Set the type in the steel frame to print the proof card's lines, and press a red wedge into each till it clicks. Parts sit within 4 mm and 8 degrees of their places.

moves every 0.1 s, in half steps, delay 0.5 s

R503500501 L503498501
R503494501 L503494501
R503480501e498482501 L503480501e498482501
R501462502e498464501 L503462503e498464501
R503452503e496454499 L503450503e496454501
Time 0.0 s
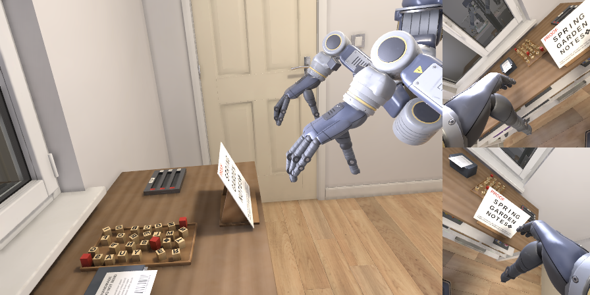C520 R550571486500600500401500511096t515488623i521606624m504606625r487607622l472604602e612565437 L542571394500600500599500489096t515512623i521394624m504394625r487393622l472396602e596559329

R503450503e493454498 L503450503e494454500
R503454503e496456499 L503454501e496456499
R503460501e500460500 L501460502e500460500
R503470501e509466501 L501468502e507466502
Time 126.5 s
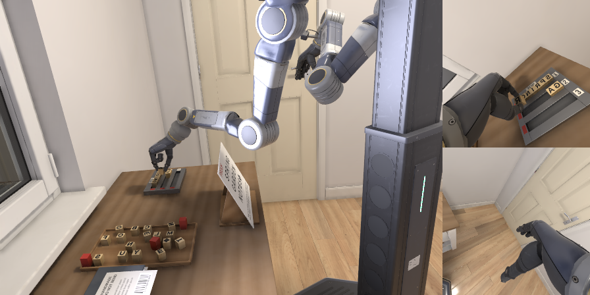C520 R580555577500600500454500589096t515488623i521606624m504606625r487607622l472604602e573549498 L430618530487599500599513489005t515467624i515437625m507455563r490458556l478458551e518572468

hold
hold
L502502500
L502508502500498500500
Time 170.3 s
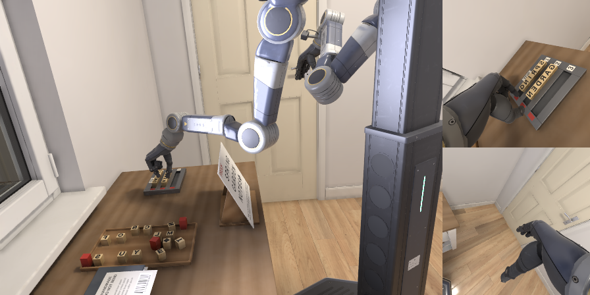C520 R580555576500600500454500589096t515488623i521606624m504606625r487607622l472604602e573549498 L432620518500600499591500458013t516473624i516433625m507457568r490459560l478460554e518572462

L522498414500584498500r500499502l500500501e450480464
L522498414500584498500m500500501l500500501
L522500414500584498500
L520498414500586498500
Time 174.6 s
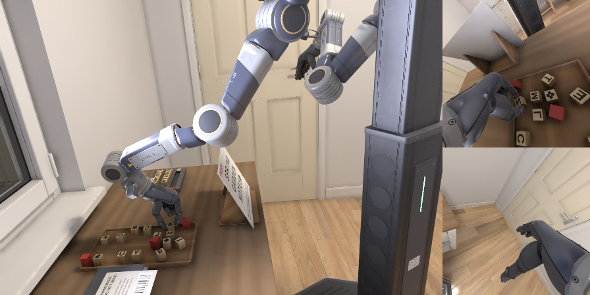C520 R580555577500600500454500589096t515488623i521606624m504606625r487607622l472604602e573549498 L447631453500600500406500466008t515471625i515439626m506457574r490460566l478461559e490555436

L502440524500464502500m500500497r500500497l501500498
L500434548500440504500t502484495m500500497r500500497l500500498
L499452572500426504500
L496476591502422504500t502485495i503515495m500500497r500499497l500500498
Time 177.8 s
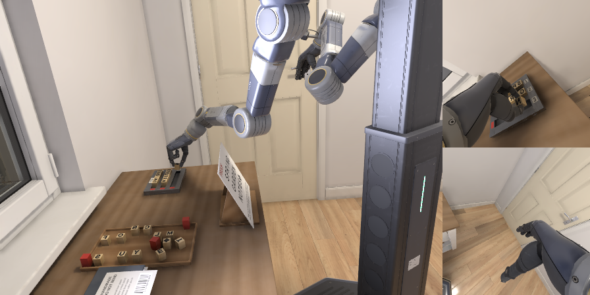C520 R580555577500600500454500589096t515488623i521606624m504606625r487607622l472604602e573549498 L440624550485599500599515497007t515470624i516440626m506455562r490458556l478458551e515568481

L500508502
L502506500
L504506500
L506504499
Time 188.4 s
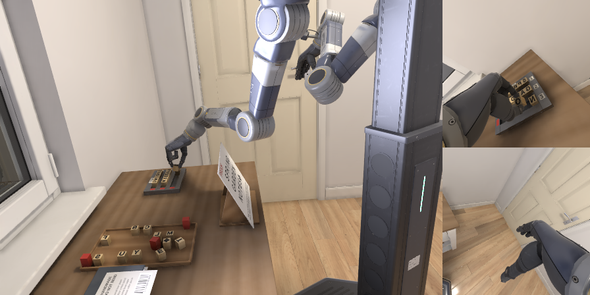C520 R580555577500600500454500589096t515488623i521606624m504606625r487607622l472604602e573549498 L440624545485599500599515498007t515469624i515439625m507455563r490458556l478458551e517569477

L498508500
L500508500502498500500
L500508500
L502508502500500500500
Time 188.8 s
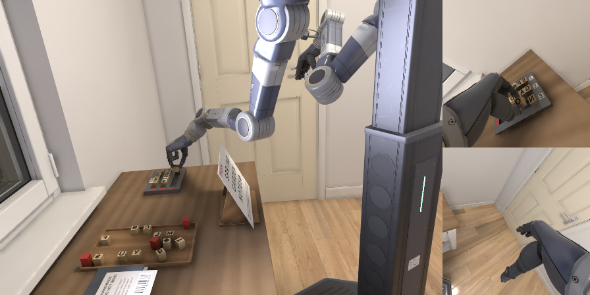C520 R580555577500600500454500589096t515488623i521606624m504606625r487607622l472604602e573549498 L440624545484599500599516498007t515469624i515439625m507455563r490458556l478458551e517569477

L502508502
L502506500
L502504498
L506502499
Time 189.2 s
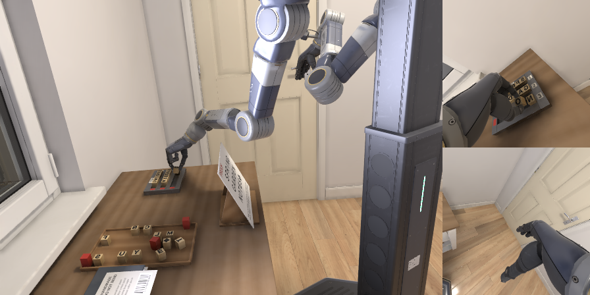C520 R580555577500600500454500589096t515488623i521606624m504606625r487607622l472604602e573549498 L440626545485599500599515499007t515469624i515439625m507455563r490458556l478458551e516569478

L504502500500500496500
L500504498499500488500
L494504499500500482500
L492506501500500480500
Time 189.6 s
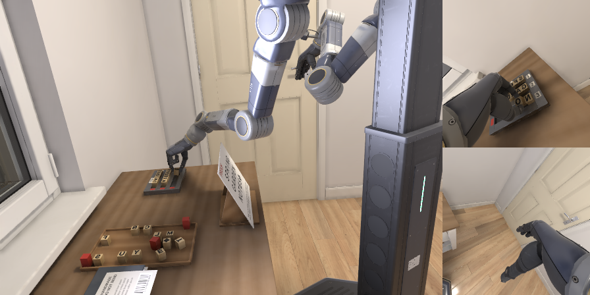C520 R580555577500600500454500589096t515488623i521606624m504606625r487607622l472604602e573549498 L440628545485599500599515498007t515469624i515439625m507455563r490458556l478458551e516569479

L494506505501500484500
L499504506499500492500
L501502506
hold
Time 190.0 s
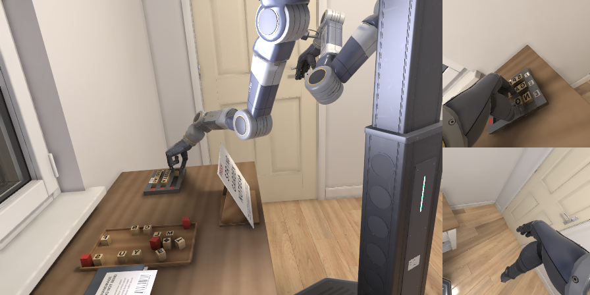C520 R580555577500600500454500589096t515488623i521606624m504606625r487607622l472604602e573549498 L440629545491600499600509498007t515469624i515439625m507455563r490458556l478458551e515568479

hold
Lt502487496i502511497r500499499
Lt501495499i501504499r500499500
Lt500501500i500499500r500501500
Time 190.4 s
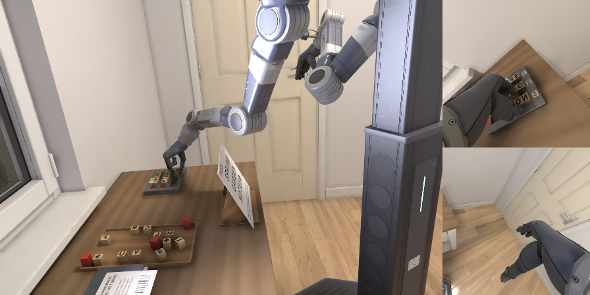C520 R580555577500600500454500589096t515488623i521606624m504606625r487607622l472604602e573549498 L439630546500600499600500499007t515469624i516440625m507455563r490458556l478458551e512566483

Lt500502500i500498500r500501500
Lt500503500i499497500
hold
Li500497500
Li500496500
L502498498t501502500
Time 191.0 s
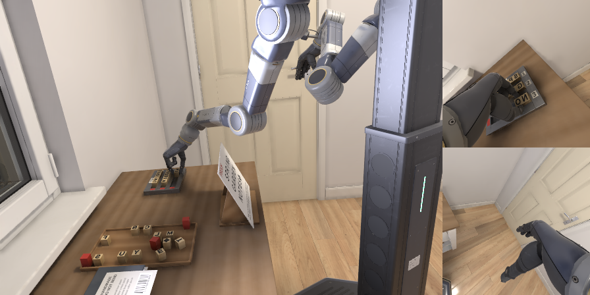C520 R580555577500600500454500589096t515488623i521606624m504606625r487607622l472604602e573549498 L439630547500600499600500498009t514471624i516438625m507455563r490458556l478458551e512566483

L502480496500494500500
L503458490500486500500t500501500i499496501
L508448457500468500500t500499500m500501503r500501502l500501501
L514454414500448500500m500501507r500501503l501502505
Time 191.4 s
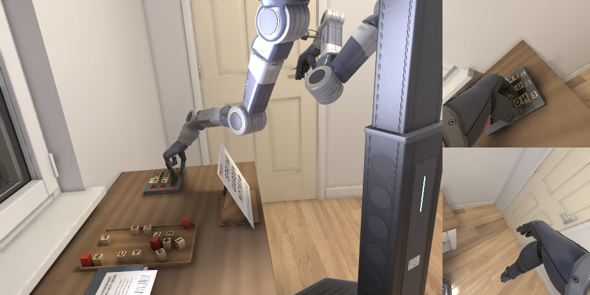C520 R580555577500600500454500589096t515488623i521606624m504606625r487607622l472604602e573549498 L439630547500600499600500498011t514472624i516438625m507455563r490458556l478458551e512566483

L519470384500434500500m500502505r500501507l500501504
L520488372500428500500m499500506l501502504
L520498368498428500500m499500505l500501504
L520500366498428500500r500500502l501501504
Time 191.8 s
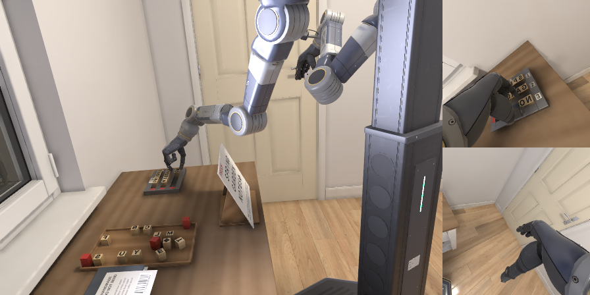C520 R580555577500600500454500589096t515488623i521606624m504606625r487607622l472604602e573549498 L439625545500600500600500506014t515474624i515434625m507455563r490458556l478458551e512566483

L520500366498426500500r500500502l500500502
L522500365498426500500m500500502l500500502
L522500365498428500500r499500502l500500501
L520500366498428500500
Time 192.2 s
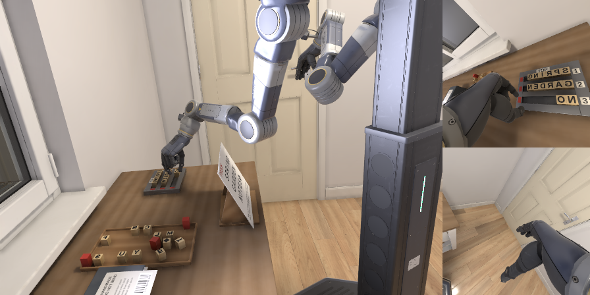C520 R580555576500600500454500589096t515488623i521606624m504606625r487607622l472604602e573549498 L443619517500600500581500558013t515473624i515433625m506457571r491460563l479461557e520571475

L520498366500428500500r500500501
L522498365500428500500
L522500365498428500500
L520500368498428500500
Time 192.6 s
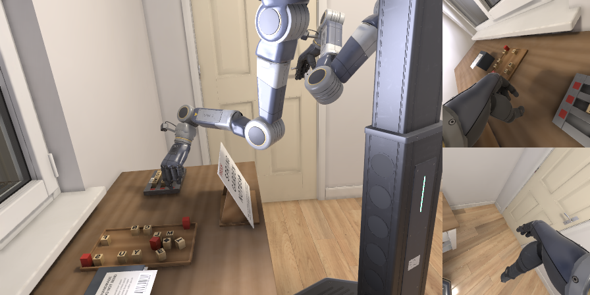C520 R580555577500600500454500589096t515488623i521606624m504606625r487607622l472604602e573549498 L447620492500600500546500589013t515473624i515433625m506457574r491460565l478461559e523572470

L520504374500430500500
L519514384500436498500
L514526418498452498500
L508534457498470500500
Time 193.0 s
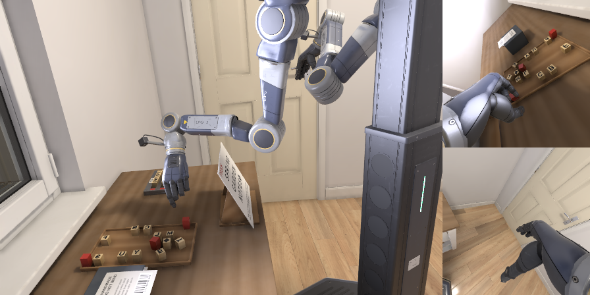C520 R580555577500600500454500589096t515488623i521606624m504606625r487607622l472604602e573549498 L451619462500600500493499600013t515473624i515433625m506457574r490460566l479461560e524573467

L504524484498486502500
L504508496
L502500500500500500500
L502498500
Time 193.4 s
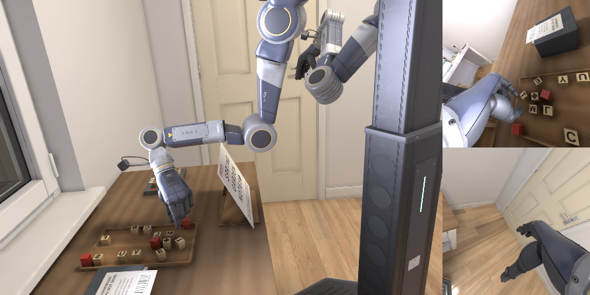C520 R580555576500600500454500589096t515488623i521606624m504606625r487607622l472604602e573549498 L455623435501600500443500582013t515473624i515433625m506457574r490460566l479461560e517571467

L502498500
L506500499
L510502497
L512504497
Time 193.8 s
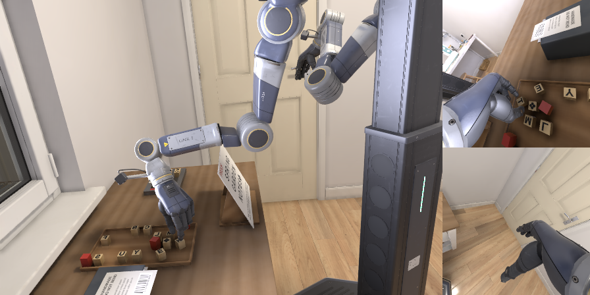C520 R580555577500600500454500589096t515488623i521606624m504606625r487607622l472604602e573549498 L455626433500600500438500578013t515473624i515433625m506457574r490460566l479461560e515571467

L508506497
L504508498
L504510498
L502510500
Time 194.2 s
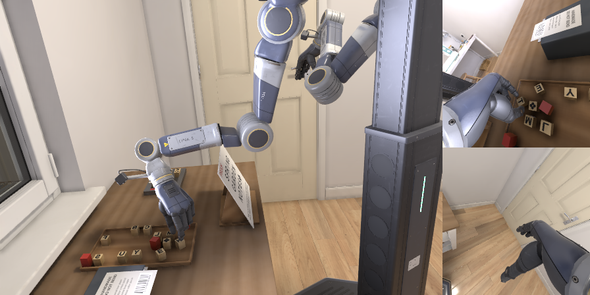C520 R580555577500600500454500589096t515488623i521606624m504606625r487607622l472604602e573549498 L456627433500600500438500578013t515473624i515433625m506457574r490460566l479461560e515571467

L504510500
L502508500
L502508500
L502504500
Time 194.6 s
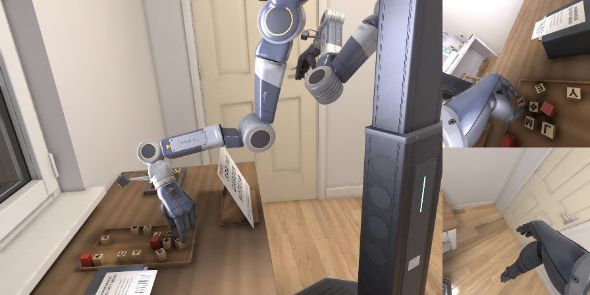C520 R580555577500600500454500589096t515488623i521606624m504606625r487607622l472604602e573549498 L457628432500600500438500578013t515473624i515433625m506457574r490460566l479461560e517571467

hold
hold
Lt500495500i501505500
hold
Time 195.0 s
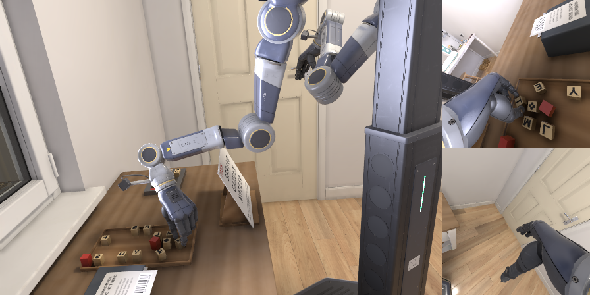C520 R580555577500600500454500589096t515488623i521606624m504606625r487607622l472604602e573549498 L457631432500600500438500578013t515473624i515433625m506457574r490460566l479461560e516571467

Li500506500
Lt500499499i500502499
Lt501495498i501506498m500500498r500500498l500500499
Lt501490497i502510497m500500497r500500497l501500497
L502494500t501489497i501510497m500500497
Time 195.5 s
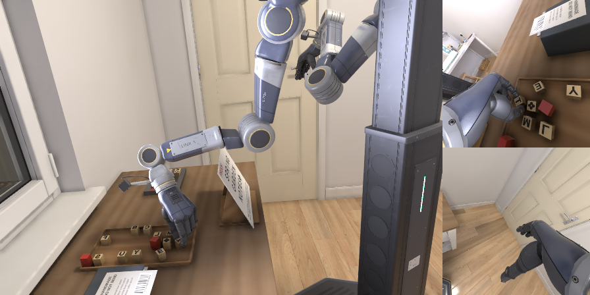C520 R580555577500600500454500589096t515488623i521606624m504606625r487607622l472604602e573549498 L457631432500600500438500578009t515471624i515435626m506457574r490460566l479461560e516571467

L502476500m500500497r500500497l501499497
L502462500500492500500m500500497r500500497
L502460498500468500500m500500497r500500497l500500498
L502466498500444500500m500500497r500500497l500500498e450484503
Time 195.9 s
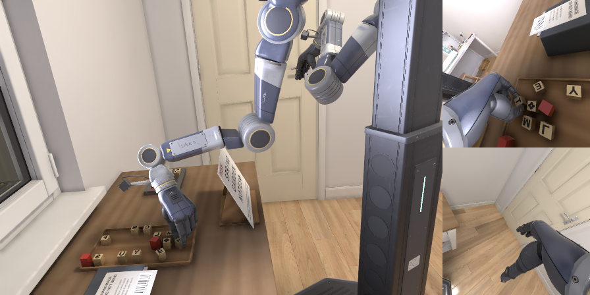C520 R580555577500600500454500589096t515488623i521606624m504606625r487607622l472604602e573549498 L457631432500600500438500578006t515469624i516438625m506457573r490460564l479461558e516571467

L500476500500432500500e442478501
L500488498500428500500m500500497r500499497l500499498e440474504
L502506500500428500500e444472501
L502522500500440500500m500500497l500499498
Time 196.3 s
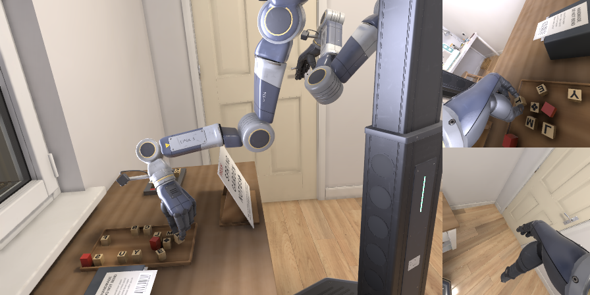C520 R580555577500600500454500589096t515488623i521606624m504606625r487607622l472604602e573549498 L457626433500600500434500575006t515469624i515438625m506457569r490460561l479460555e516571467

L502534500500466500500m500499498r499499499
L504534500
L504526500
L502516498500500502500m500499499r500499499l500499499
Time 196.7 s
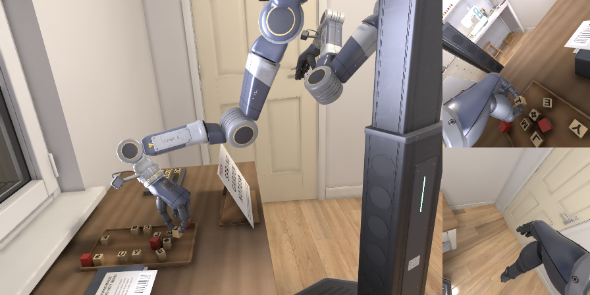C520 R580555577500600500454500589096t515488623i521606624m504606625r487607622l472604602e573549498 L457623433500600500403500526006t515469624i515438625m507456566r491459558l479460553e501565468

L502508498
hold
L502500500
hold
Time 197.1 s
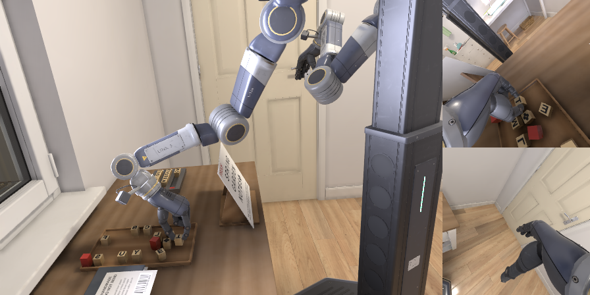C520 R580555577500600500454500589096t515488623i521606624m504606625r487607622l472604602e573549498 L457630433501600500401501511007t515469624i515438625m507456564r490458557l478459551e498564466

hold
hold
hold
Lt500495499i501505499
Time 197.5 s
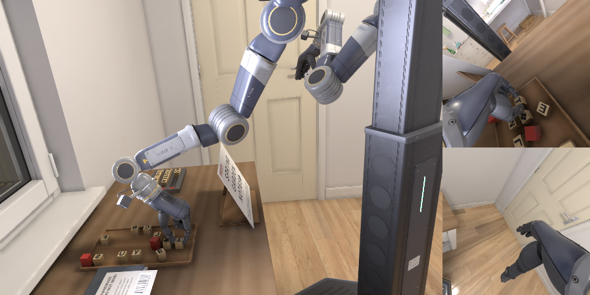C520 R580555577500600500454500589096t515488623i521606624m504606625r487607622l472604602e573549498 L456631432500600500401500511007t515469624i515438625m507455563r490458556l478458551e498563466

Lt500499500i500501500
Lt500502500i500499500
Lt500503500i500497500
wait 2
Li499498500m500500502r500502502l500501501
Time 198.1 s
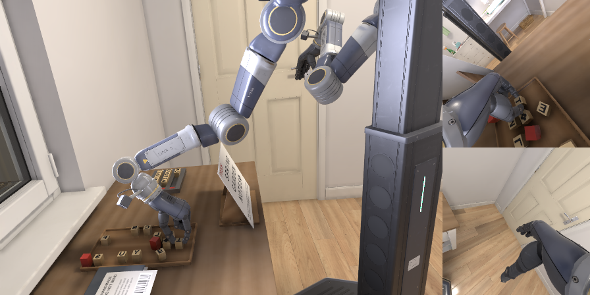C520 R580555577500600500454500589096t515488623i521606624m504606625r487607622l472604602e573549498 L456631433500600500401500511008t515469624i515438625m507455563r490458556l478458551e498563466

Lt500501500m500503504r500502506l501502505
L502492500500504500500i500499500m500502507r500500505l500501504
L502480500500510500500i500499500m500500504r500500503l501502504
L502476500500528500500m500500503r500500502l501502503
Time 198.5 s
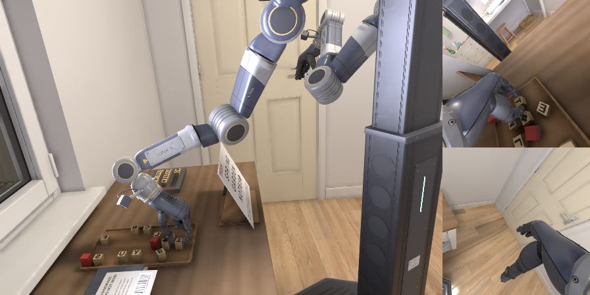C520 R580555577500600500454500589096t515488623i521606624m504606625r487607622l472604602e573549498 L456631433500600500401500511012t515472624i515435625m507455563r490458556l478458551e498563466

L504482498500556500500t500501501m500500502r500500502l501501503
L504490500500574500500r500500502
L502492502500578500500m500500502r500500502l500500502
L500492502500580500500m500500502r500500502
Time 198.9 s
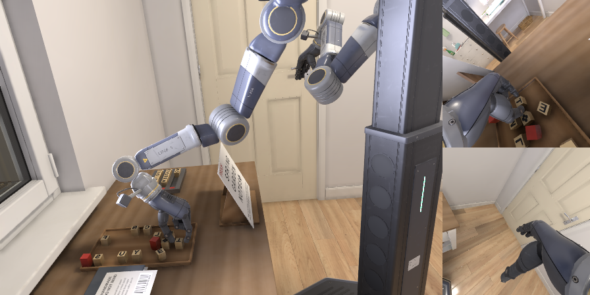C520 R580555577500600500454500589096t515488623i521606624m504606625r487607622l472604602e573549498 L456630433500600500401500513012t515473624i515433625m507457568r490459561l478460555e498564466

L500494500500580500500m499500502r500500502l500500501
L500496502500580500500m499500502
L500496504500578500500
L500498504500578500500m500499502
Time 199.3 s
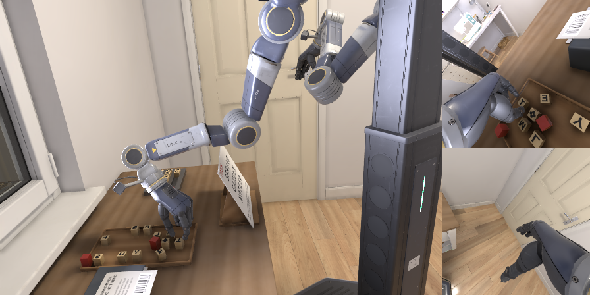C520 R580555577500600500454500589096t515488623i521606624m504606625r487607622l472604602e573549498 L457627433500600500420500560014t515474625i515432625m507457571r490459564l479461558e510569467

L500502504500580500500
L500502504500562502500
L502500502500530502500
hold
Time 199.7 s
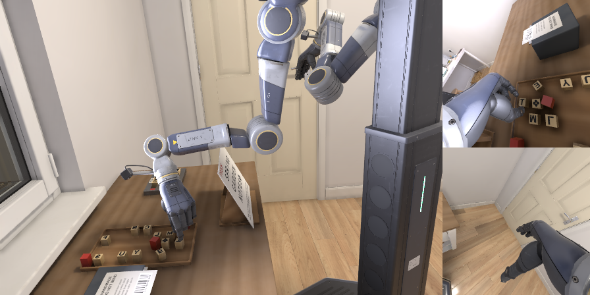C520 R580555577500600500454500589096t515488623i521606624m504606625r487607622l472604602e573549498 L456626433500600500462500592014t515474625i515432625m506457573r490459566l479461559e522573465

hold
hold
hold
hold
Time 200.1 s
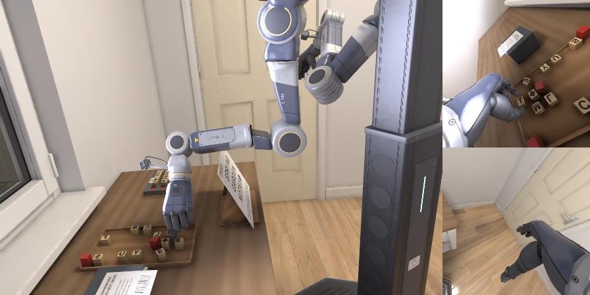C520 R580555576500600500454500589096t515488623i521606624m504606625r487607622l472604602e573549498 L456626434500600500511500599014t515474625i515432626m506456574r490459566l479461559e538575458

L504500498
hold
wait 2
L502500498
L503502494500498500500
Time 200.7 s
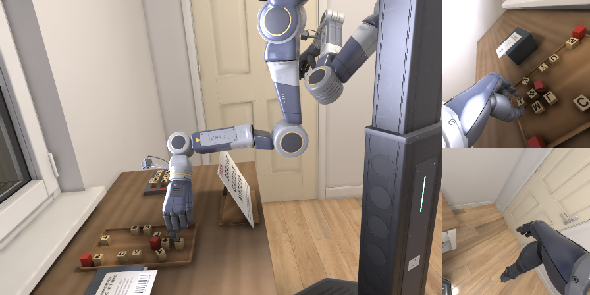C520 R580555577500600500454500589096t515488623i521606624m504606625r487607622l472604602e573549498 L456626434500600500512500599014t515474625i515432626m506456574r490459566l479461559e538575458

L505502489
L505504489
L503508494
L504510498
L502510500
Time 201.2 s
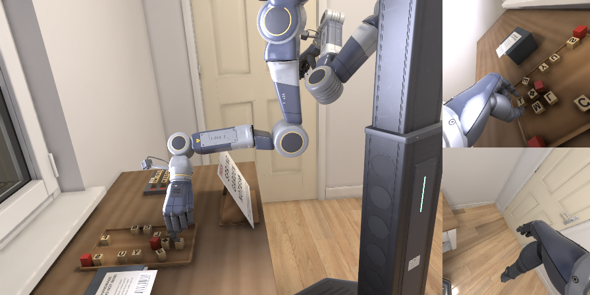C520 R580555577500600500454500589096t515488623i521606624m504606625r487607622l472604602e573549498 L456627434500600500511500599014t515474625i515432626m506456574r490459566l479461559e538575458

L502510500
L502508500
L502508500
hold
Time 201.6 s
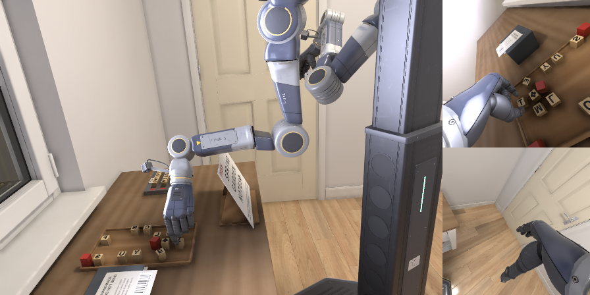C520 R580555577500600500454500589096t515488623i521606624m504606625r487607622l472604602e573549498 L456629432500600500511500599014t515474625i515432626m506456574r490459566l479461559e538575458

hold
hold
hold
Lt500495500i500504500
